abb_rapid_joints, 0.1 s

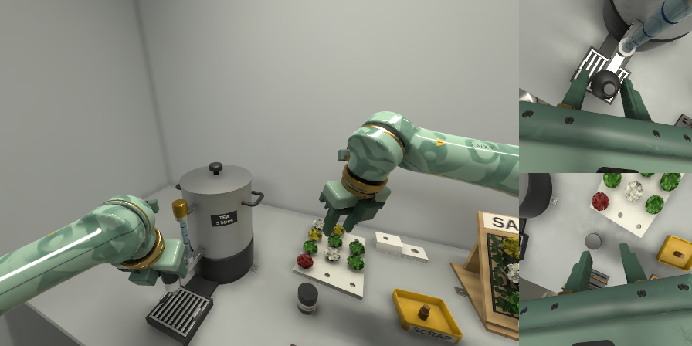R joints 132 67 -99 120 -122 110 -158, 493 -313 991, 27 -2 -96, -9 -100 0, 41. L joints 93 23 -74 102 95 -106 85, 585 41 900, 40 -16 -90, -38 -92 0, 46. Torso joints 201. Base. Head -20 23. Camera 216 -32 1270, 87 -31 -39, -34 -94 0
T_ROB_R: MoveAbsJ [131.5,67.4,-98.9,120.0,-121.5,109.5,-158.2], vmax, fine, tool0;
T_ROB_R: g_MoveTo 40.6;
T_ROB_L: MoveAbsJ [93.1,23.5,-73.7,101.7,94.9,-106.1,84.7], vmax, fine, tool0;
T_ROB_L: g_MoveTo 45.7;
Set_torso [201.5];
Set_base [0.0,0.0,0.0];
Set_head [-20.0,23.0];

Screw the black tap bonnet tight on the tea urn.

T_ROB_L: MoveAbsJ [101.1,17.1,-83.6,97.5,99.7,-116.1,124.8], vmax, fine, tool0;
Set_head [-19.8,23.0];
